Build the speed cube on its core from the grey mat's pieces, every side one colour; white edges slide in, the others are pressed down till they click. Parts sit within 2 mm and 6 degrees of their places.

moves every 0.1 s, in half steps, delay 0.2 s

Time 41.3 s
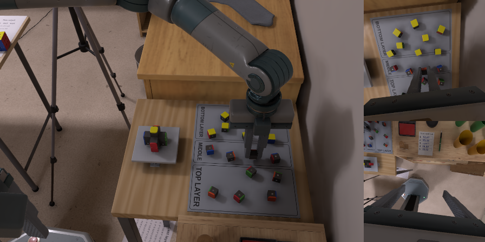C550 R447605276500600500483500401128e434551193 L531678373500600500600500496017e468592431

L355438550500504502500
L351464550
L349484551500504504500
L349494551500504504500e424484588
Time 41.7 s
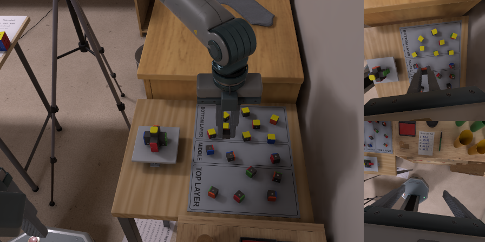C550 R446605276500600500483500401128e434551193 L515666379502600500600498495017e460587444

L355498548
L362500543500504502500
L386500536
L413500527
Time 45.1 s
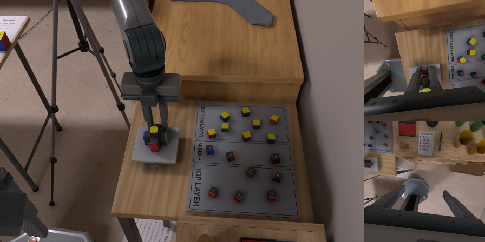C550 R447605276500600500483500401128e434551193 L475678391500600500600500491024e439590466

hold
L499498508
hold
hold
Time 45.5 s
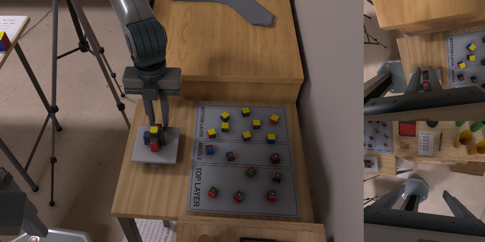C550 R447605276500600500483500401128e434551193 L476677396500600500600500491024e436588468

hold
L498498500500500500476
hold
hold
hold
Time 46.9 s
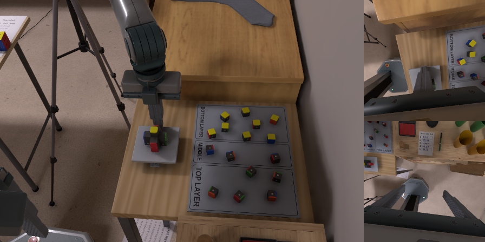C550 R447605276500600500483500401128e434551193 L475677392500600500600500491000e439589466

hold
hold
L498484500
L500466504
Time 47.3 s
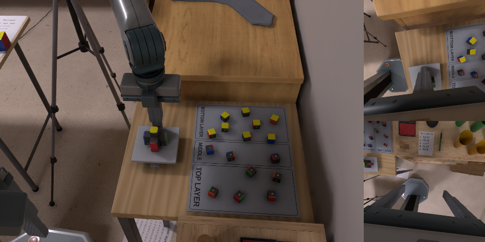C550 R447605276500600500483500401128e434551193 L475677391500600500600500491000e440589465

L506436503
L516416498500502500500
L540418483500506500500
L569434467500508500526
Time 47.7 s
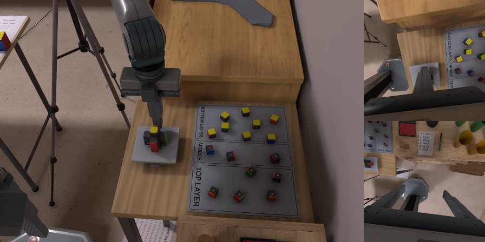C550 R447605276500600500483500401128e434551193 L476672391500600500600500491000e440587466

L603462451500512500500
L627488438500514500500e588502415
L645510430500518500500
L652524427500518500500
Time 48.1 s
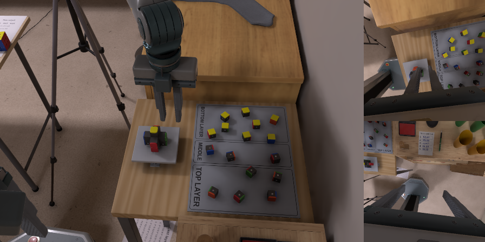C550 R447605276500600500483500401128e434551193 L487662386500600500599500486026e445584462

L656532427500518498500
L656538427500518498500
L658540426502518496500
L656542427502518496500
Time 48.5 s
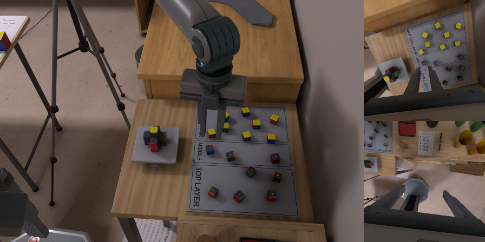C550 R447605276500600500483500401128e434551193 L515667374498600499597501476026e463587441

L645540430502518496500
L627538438500516496500
L599530454500512496500
L569524469500508496500
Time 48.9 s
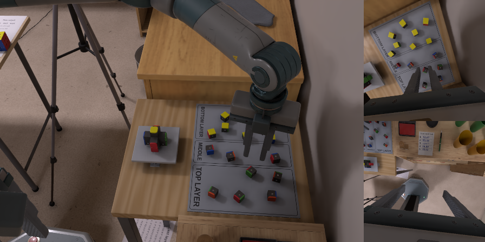C550 R447605276500600500483500401128e434551193 L538673363498600500594501467026e474591417

L538514483
hold
hold
hold
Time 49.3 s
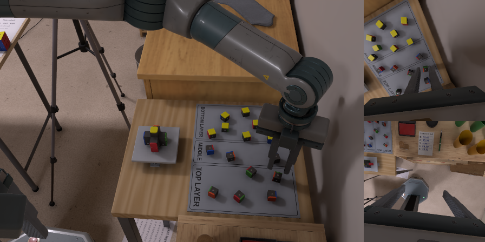C550 R447605276500600500483500401128e434551193 L547676359499600499593501463026e477592406

hold
L498510500
L498520502
L498530502
L498532502
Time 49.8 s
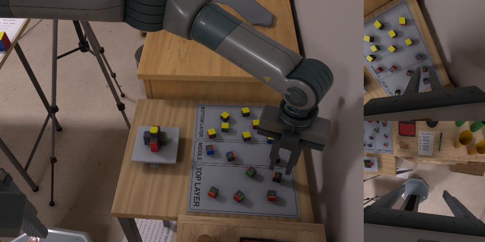C550 R447605276500600500483500401128e434551193 L548677359500600500593500463026e477593405

L498528500
L498522498
L498514498
L496508500
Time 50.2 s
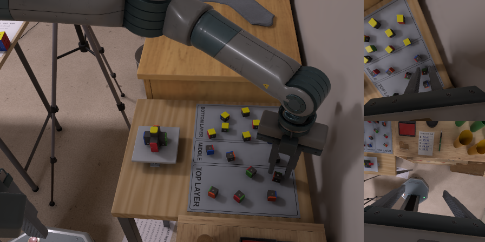C550 R447605276500600500483500401128e434551193 L548682359500600500593500463026e477596403

hold
hold
L498498500
L498498500500500500486
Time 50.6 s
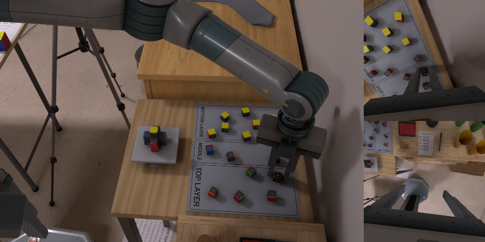C550 R447605276500600500483500401128e434551193 L548684359500600500593500463026e477597403

hold
hold
hold
L496496500500500500492
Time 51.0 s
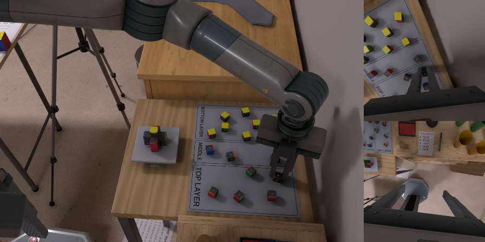C550 R447605276500600500483500401128e434551193 L548684359500600500593500463017e477597403

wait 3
L487484506500506500500
L471466512500514500500
L443432525500532500500
L414406537500550500500
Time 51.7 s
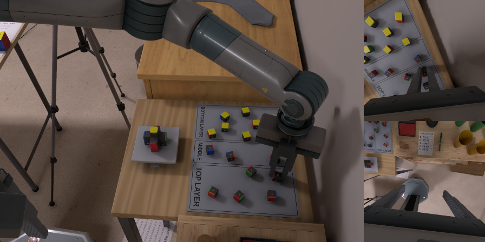C550 R447605276500600500483500401128e434551193 L547683359500600500592500462017e477596403

L385400550500566500500
L366410559500578502500
L353440564500586502500
L349466565500590504500e438470622
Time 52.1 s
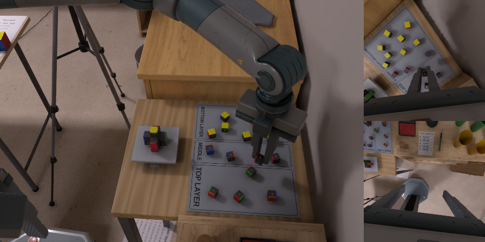C550 R447605276500600500483500401128e434551193 L534670365501600500579499439017e473590420

L345486565500590504500
L345494565500590504500
L350496563500588502500
L360498557500582502500
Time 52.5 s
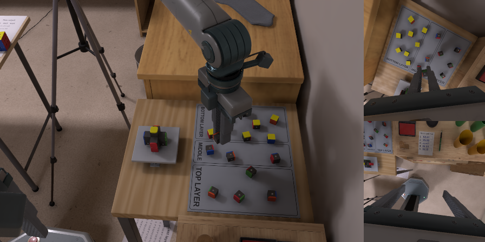C550 R447605276500600500483500401128e434551193 L511665375501600500543500410017e463585441

L385500546500568502500
L412500535500552502500
L446500521500532502500
L471500512
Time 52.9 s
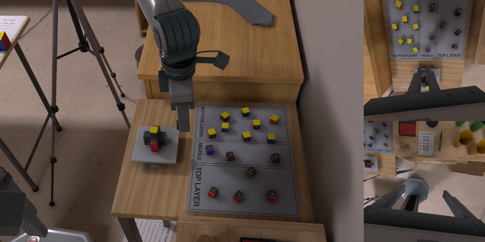C550 R446605276500600500483500401128e434551193 L490665384501600500498500400017e450583458

L486500504
L494504501
L496524500
L496544500
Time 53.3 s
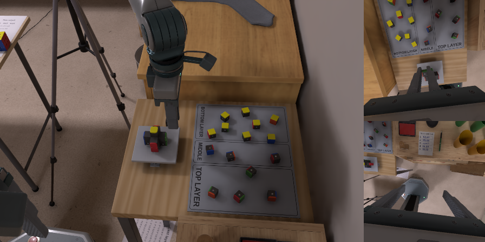C550 R447605276500600500483500401128e434551193 L486665385500600500491500400017e448583460

L496554500
L498552498
L498534498
L498518498
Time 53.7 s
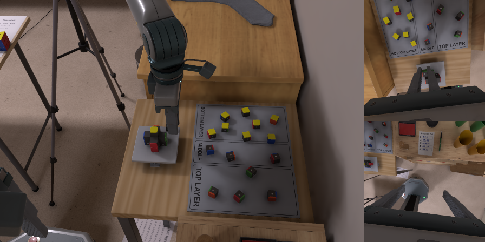C550 R447605276500600500483500401128e434551193 L486671386500600500491500400017e448585460

hold
hold
hold
L496504497
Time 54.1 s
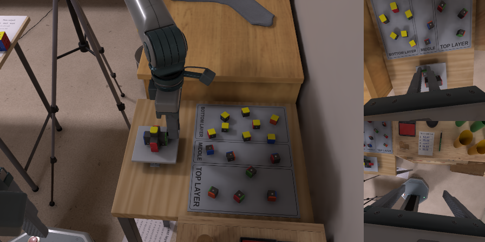C550 R447605276500600500483500401128e434551193 L486675385500600500491500400017e448587459

L493510495
L493512493
L495510493
hold
L498502496
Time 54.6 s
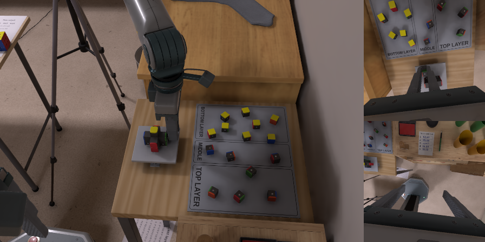C550 R447605276500600500483500401128e434551193 L486676385500600500491500400017e448588459

hold
L498500498
hold
L498500498502500500510
L498498498502500500507
